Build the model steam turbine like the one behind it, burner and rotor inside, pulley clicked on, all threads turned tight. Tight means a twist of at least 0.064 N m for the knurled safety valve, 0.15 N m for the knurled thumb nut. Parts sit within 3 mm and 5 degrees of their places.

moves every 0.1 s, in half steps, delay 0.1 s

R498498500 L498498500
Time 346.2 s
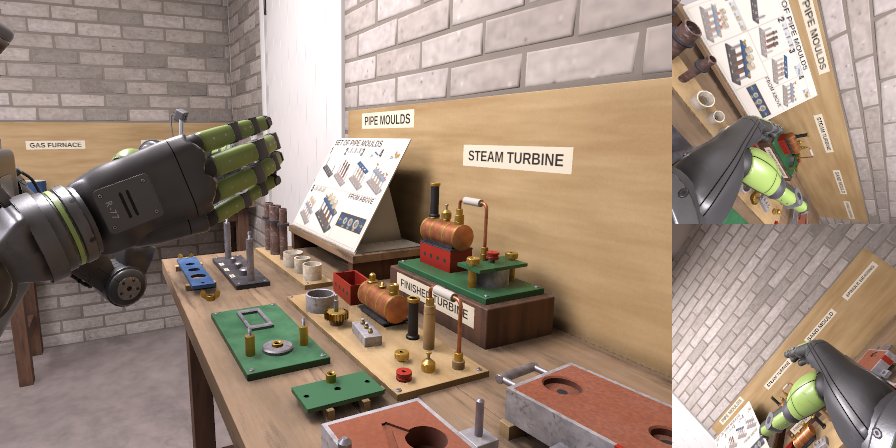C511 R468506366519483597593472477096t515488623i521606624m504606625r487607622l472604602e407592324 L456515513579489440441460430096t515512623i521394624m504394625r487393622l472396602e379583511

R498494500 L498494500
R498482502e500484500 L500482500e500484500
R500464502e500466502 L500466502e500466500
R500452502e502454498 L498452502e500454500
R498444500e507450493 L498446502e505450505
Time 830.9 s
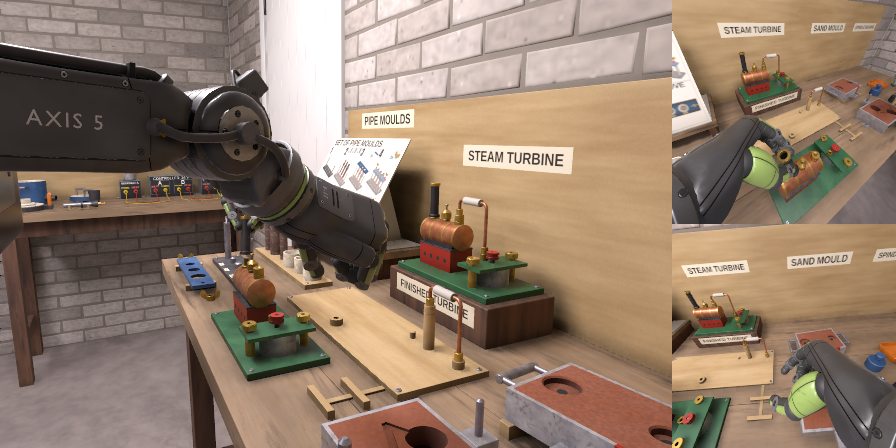C511 R500537378496577564600498509021t515522625i515572626m506543574r490540566l479539560e421497293 L458543472510580440402500483008t515466624i524444625m506441626r490457556l478458551e366512542

hold
L496496498510500499500
L496494498522500501500
L498492498526498501500
L498492496528498501500
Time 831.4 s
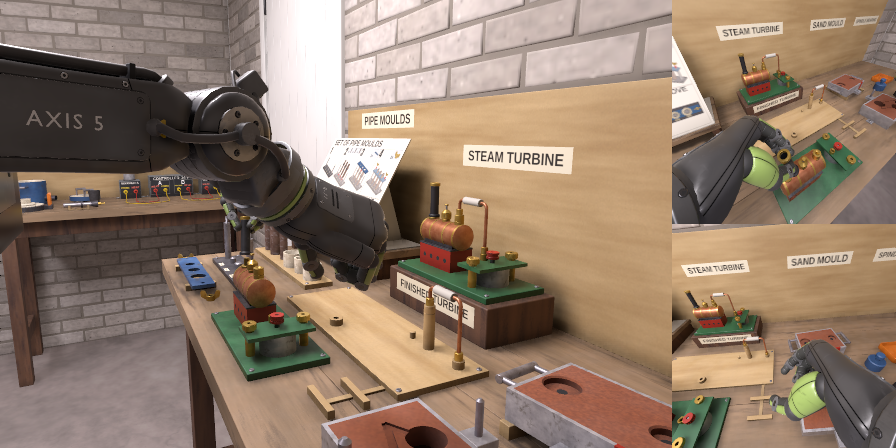C511 R500537378496577564600498509021t515522625i515572626m506543574r490540566l479539560e421497293 L458543472510585449402501482008t515466624i524444625m506441626r490457556l478458551e370510541

L496492496528500501500
L496492496524500501500
L498498498514500500500
L498506500
hold
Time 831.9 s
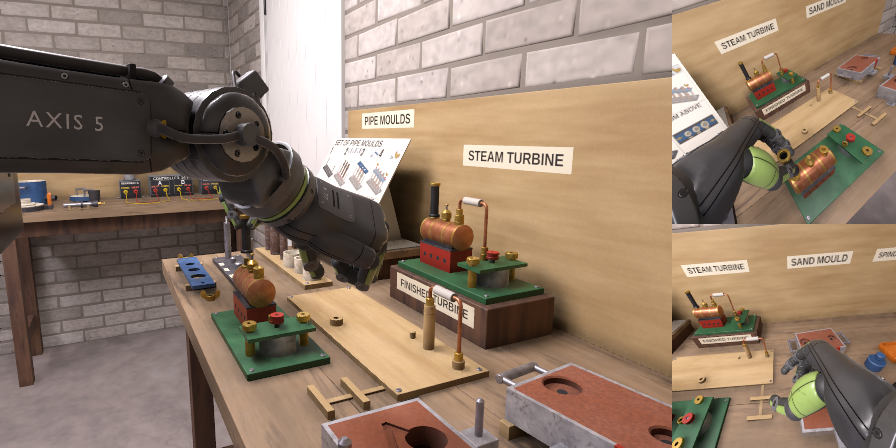C511 R500537377496577564600498509021t515522625i515572626m506543574r490540566l479539560e421497293 L458543471510594466402504482008t515466624i524444625m506441626r490457556l478458551e375507539

L496502502500500500500
L496500502
hold
hold
hold
L498498500502500500500
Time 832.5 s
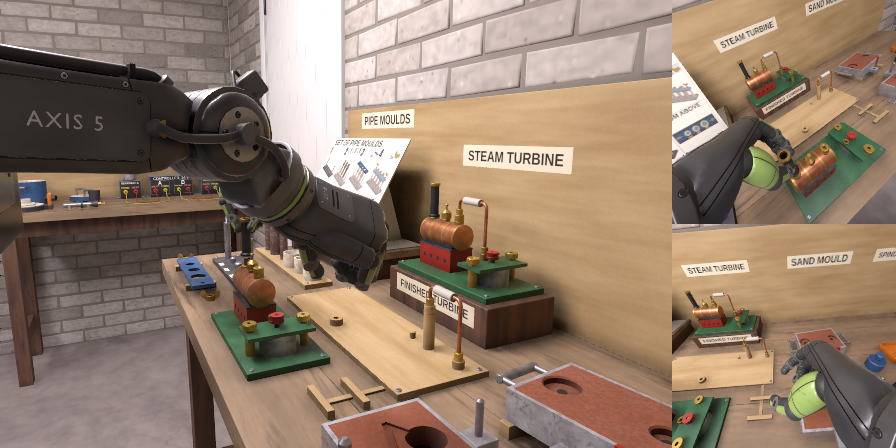C511 R500537377496577564600498509021t515522625i515572626m506543574r490540566l479539560e421497293 L458544471510594467402504482008t515466624i524444625m506441626r490457556l478458551e375507539

L498500500504498500500
L498502500t500487497m500508496
L496506500
L496508502
L498508502
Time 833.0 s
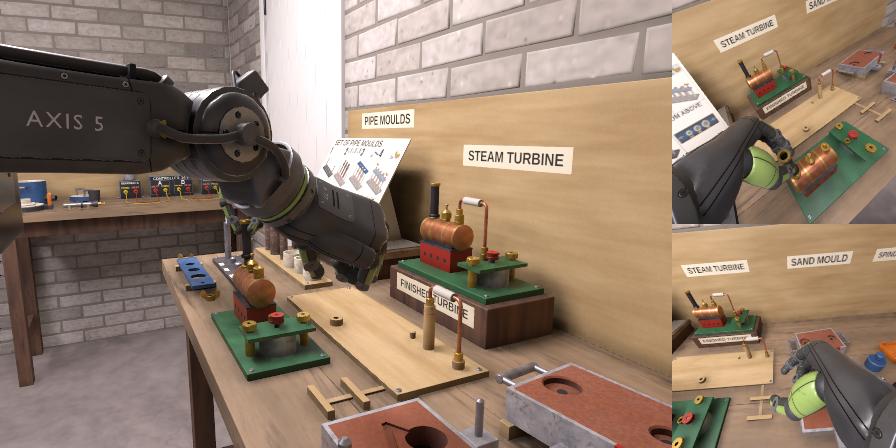C511 R500537377496577564600498509021t515522625i515572626m506543574r490540566l479539560e421497293 L458545471510594469402504482008t515466624i524444625m506441625r490457556l478458551e376508539

L498508502
L498508500
L498508502
L498506502
L496504502
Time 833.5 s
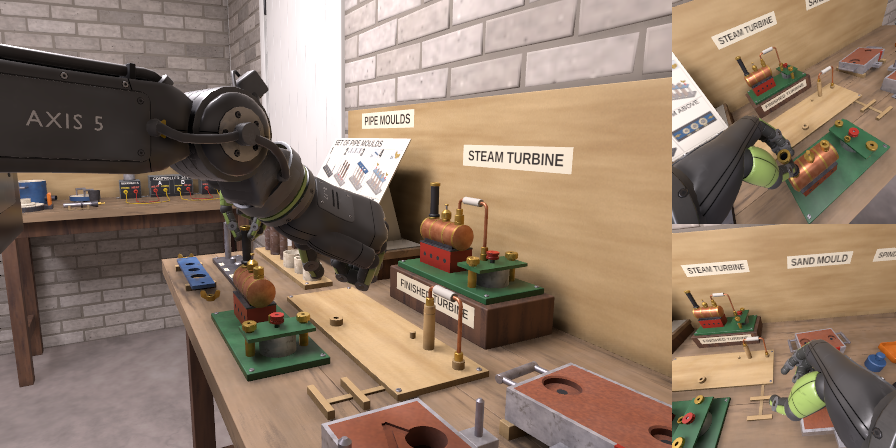C511 R500537377496577564600498509021t515522625i515572626m506543574r490540566l479539560e421497293 L458548471509594469402504482008t515466625i524444625m506442625r490457556l478458551e376509539

hold
hold
hold
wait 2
Rt500497501i500505501m500500504
Rt500486501i502514501m499503520
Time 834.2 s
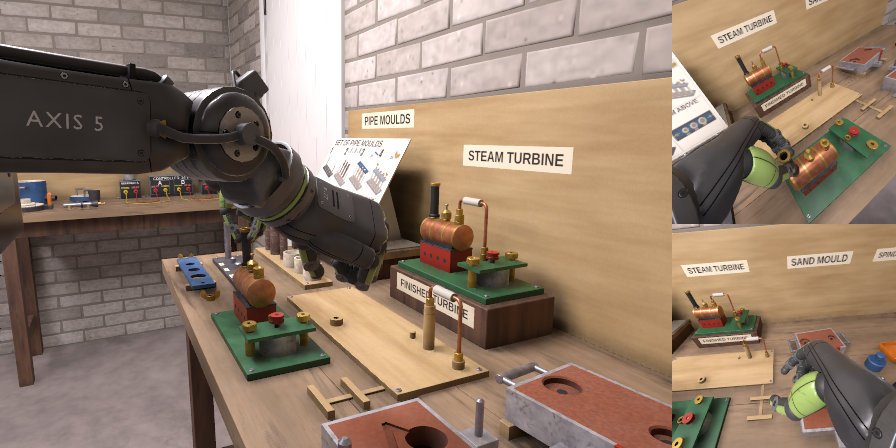C511 R500537377496577564600498509022t515521625i515573626m506543575r490540566l479539560e421497293 L458548471510594469402504482008t515466625i524444625m506441625r490457556l478458551e376510539

Rt500475500i504524500m498525542
Rt500473498i505523499m497549545 L498498500
Rt500481497i506516498m501557528
Rt500489498i505507499m502534509
Ri503505499m502518500 L498498502
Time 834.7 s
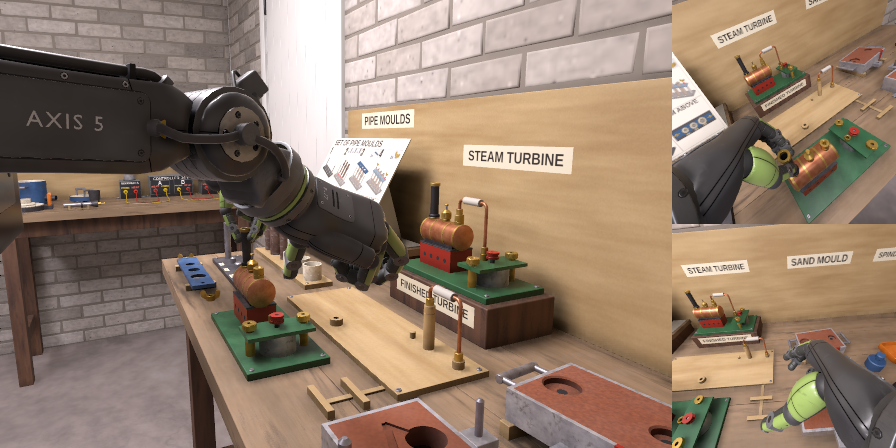C511 R500537377496577564600498509091t515492624i522601625m505595626r490540566l479539560e421497293 L458548471510594469402504482008t515466625i524444625m506441625r490457556l478458551e376510539

Rm501508499
Ri500502499
hold
Lt501492498i499503499m500504498
Lt500499500i500501500m500501500
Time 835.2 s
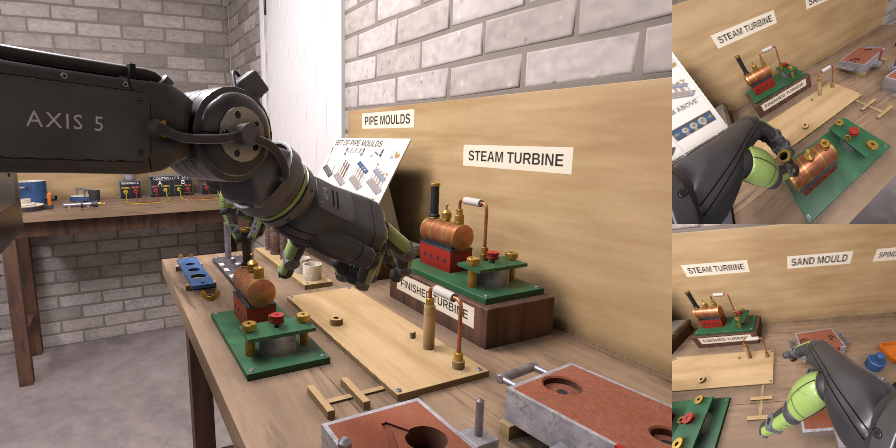C511 R500537378496577564600498509096t515488623i523602625m506607625r490540566l479539560e421497293 L458548471510594469402504482008t515466625i524444625m506441625r490457556l478458551e376510539

Lt500502500i500498500m500498500
Lt500504500i500496500m500496500
Lt500508499i500490499m500492499r500501502l500501501
Li500490500m500492500r500502504l500502504
Lt500503500i500494500m500496500r500504505l500501503
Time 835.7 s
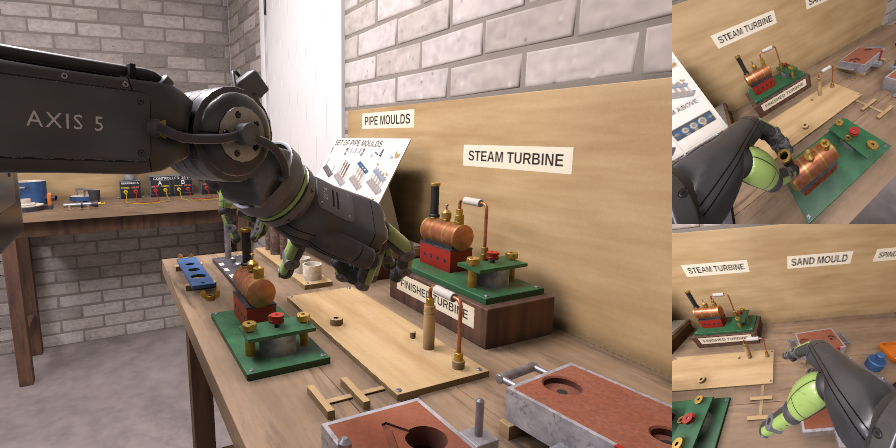C511 R500537377496577564600498509096t515488623i523601626m506607625r490540566l479539560e421497293 L458548471510594469402504482021t515472624i524437625m506435625r490457557l478459551e376510539

Lr500502506l501501505
R505498511498500498500t500515501i501492499m500488500 L498486502m500501500r500500504e500486502
R521498531495498493500t500516501i501491499m500487500 L498462502t500499500r500499503l500500503
R538498551492496485500t500514500i500491499m500487500 L498438502t500504500i500495500m500495500r500500502l500500502
R551500566486494478500t500512500i500489500m500487500 L498420500m500495500r500500502l500500502
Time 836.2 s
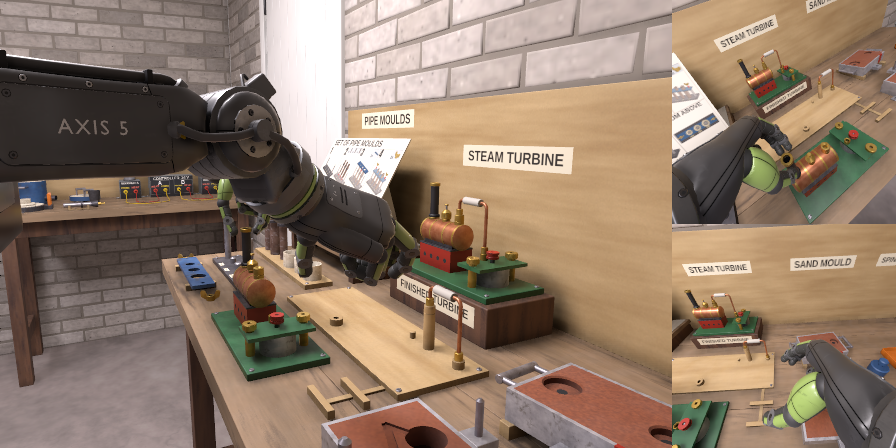C511 R505537383499579561599493510075t515503624i524592625m506594625r490540566l479539560e428504296 L458541471510594469402504482027t515474625i524432625m506432625r490459564l478460558e376505539

R554500573485492472500t500514500i500486500m500488500 L492426513496494500500r500500502
R552500571483492470500t500514500i500487500m500488500e564550554 L479454538488482499500
R546498568484492468500t500512500i500488500m500488500 L469484555482474498500l501501501
R542498567484490466500t500509500i500488500m500488500 L467502555482470496500
R545504564486490466500t500508500i500490500m500488500 L472514549482470496500
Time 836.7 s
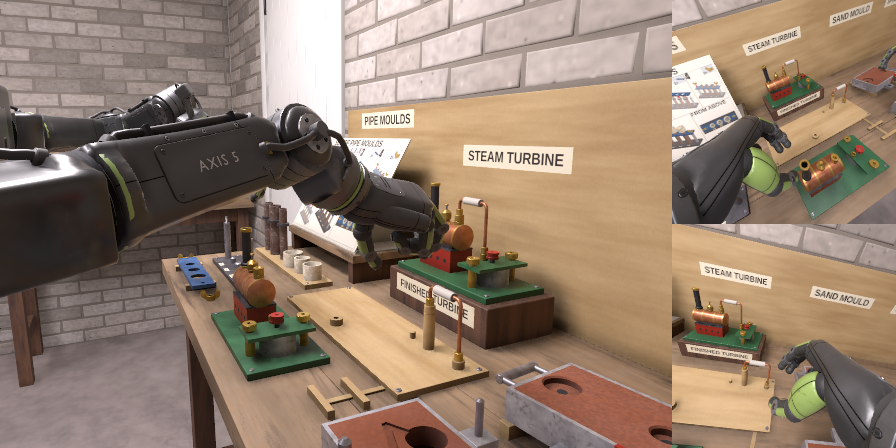C511 R520538402517585549593469521037t515522624i524572625m506574625r490540566l479539560e445518311 L454531481518590461407503464035t515478625i524428625m506428625r490460566l479461560e365503543

R547506562488492466500t500502500i500495500m500495500 L477516544482470496500
R549508564490492467500t500503500i500498500m500496500 L477516544483470494500
R549510564492492469500t500501500i500498500m500499500 L475516541485472492500
R544514558493494473500t501506499i500496499m500497499r500500498l500500499 L475516541487474492500
R536522551494496479500t500502500i500499500m500499500r500500499l500499500 L477514540487476494500
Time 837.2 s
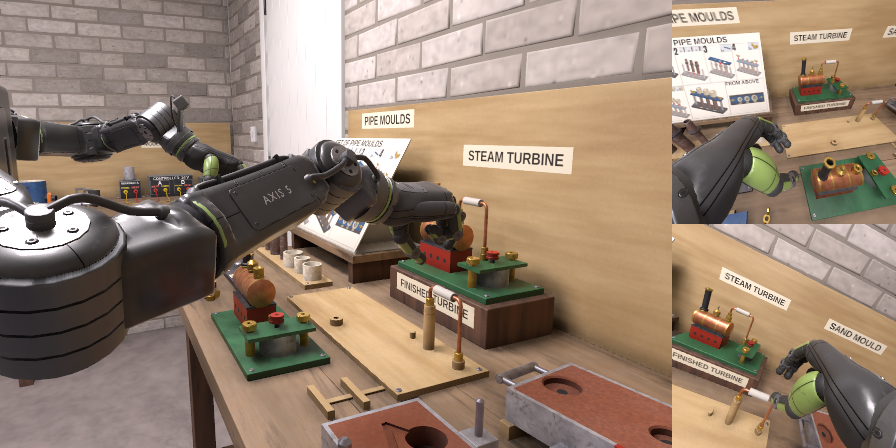C511 R534540417536582544580448531026t515526624i524566625m506567625r490540566l479539560e453526324 L449535491533583455418501442035t515478625i524428625m506428625r490460566l479461560e352506545

R526530535496496485500i500501500r500500501 L477510540489478495500
R512534518r500500501l500500501 L477508540491482493500
R502532502500500496500t500499500 L482506530495488495500
R498520498 L490502513498494498500
R498510498
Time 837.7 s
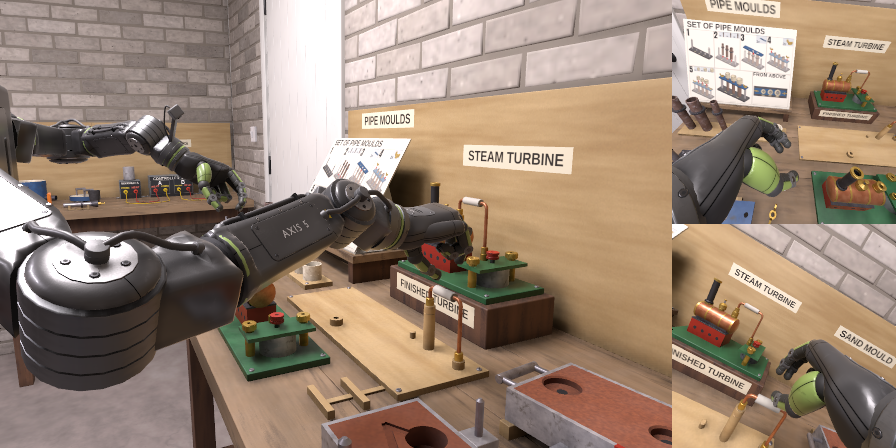C511 R539549424543580543574442534024t515527624i524566625m506567625r490540566l479539560e455534333 L444538501545577454429499429035t515478625i524428625m506428625r490460566l479461560e338507545

R498504498
R498502498
L498498500
hold
hold
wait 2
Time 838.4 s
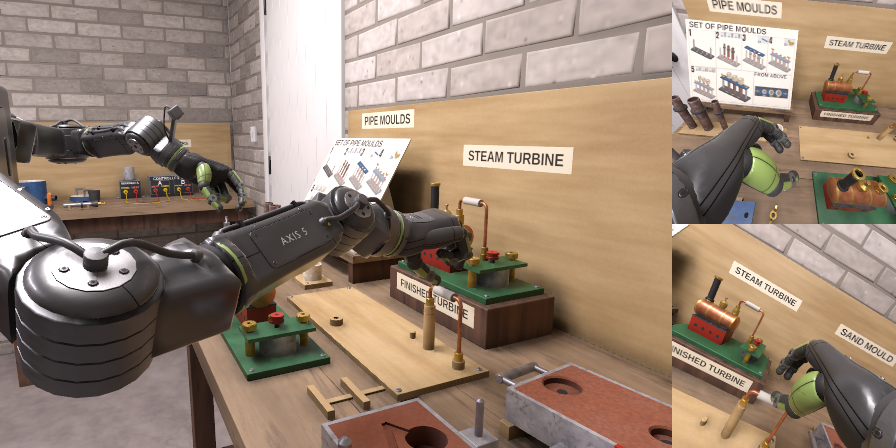C511 R539550424543580543574442534024t515527624i524566625m506567625r490540566l479539560e455534333 L444538501545577454429499429035t515478625i524428625m506428625r490460566l479461560e338507545

hold
R500498496 L498498498
hold
hold
L498498498
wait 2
R500508498
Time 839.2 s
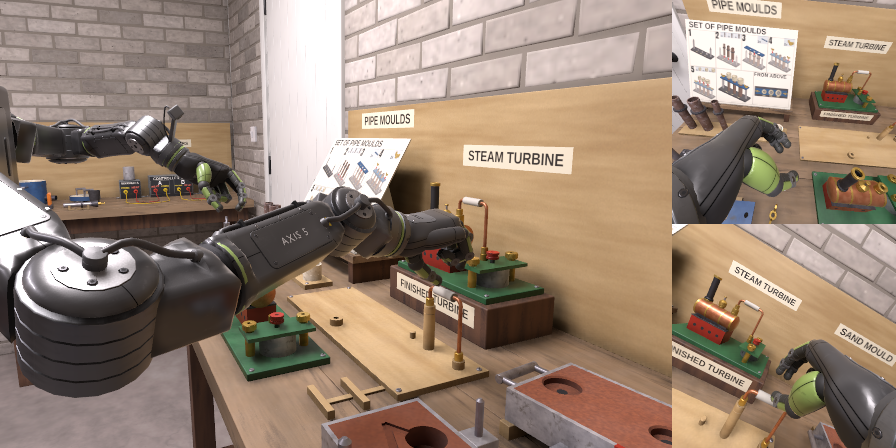C511 R539550423543580543574442534024t515527624i524566625m506567625r490540566l479539560e455534333 L444538501545577454429499429035t515478625i524428625m506428625r490460566l479461560e338507545

R500520498
R500528498
R498528498e498512504
R498526500e498510504 Le502494500
R498518500e498508504
